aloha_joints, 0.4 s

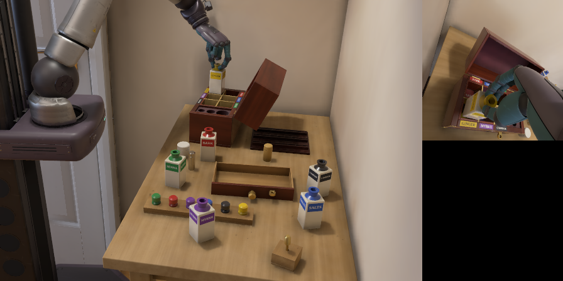R joints -40 34 19 83 -53 71 106, 479 357 195, 2 -2 -100, 87 -49 3, 13, tips 16 32 124, 24 60 125, 6 60 124, -10 43 55, -22 42 51. Torso joints 665. Base. Camera 443 -1122 667, 1 89 -45, 100 0 3
[-0.697, 0.595, 0.324, 1.450, -0.920, 1.231, 1.853, 0.14, 0.016, 0.032, 0.124, 0.024, 0.060, 0.125, 0.006, 0.060, 0.124, -0.010, 0.043, 0.055, -0.022, 0.042, 0.051, 0.665, 0.000, 0.000, 0.000]

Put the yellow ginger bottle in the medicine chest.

[-0.704, 0.612, 0.315, 1.460, -0.930, 1.218, 1.879, 0.00, 0.019, 0.050, 0.118, 0.021, 0.046, 0.120, 0.006, 0.053, 0.121, -0.010, 0.043, 0.056, -0.021, 0.041, 0.051, 0.665, 0.000, 0.000, 0.000]
